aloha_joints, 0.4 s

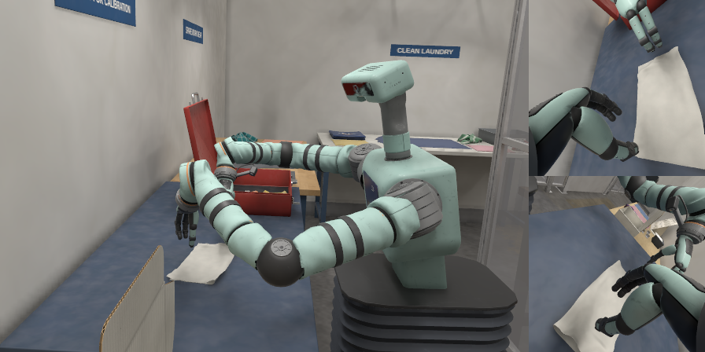R joints 81 58 -56 100 128 -78 -8, 507 -91 97, 0 0 -100, 7 100 0, 45, tips 12 10 105, 18 68 105, 4 68 105. L joints 74 41 -36 88 104 -93 19, 587 75 101, 0 0 -100, -49 87 0, 46, tips 12 -10 104, 18 -68 105, 3 -68 105. Torso joints 187. Base. Camera 389 1188 528, 1 -97 -23, -100 -2 4
[1.292, 0.715, -0.627, 1.534, 1.813, -1.625, 0.328, 0.57, 0.012, -0.010, 0.104, 0.018, -0.068, 0.105, 0.003, -0.068, 0.105, 1.417, 1.015, -0.970, 1.746, 2.231, -1.366, -0.146, 0.56, 0.012, 0.010, 0.105, 0.018, 0.068, 0.105, 0.004, 0.068, 0.105, 0.187, 0.000, 0.000, 0.000]

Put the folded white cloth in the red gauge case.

[1.318, 0.613, -0.631, 1.400, 1.892, -1.652, 0.089, 0.57, 0.013, -0.010, 0.104, 0.018, -0.068, 0.105, 0.003, -0.068, 0.105, 1.420, 0.956, -0.996, 1.748, 2.141, -1.310, -0.083, 0.56, 0.013, 0.011, 0.105, 0.018, 0.067, 0.105, 0.004, 0.068, 0.105, 0.187, 0.000, 0.000, 0.000]
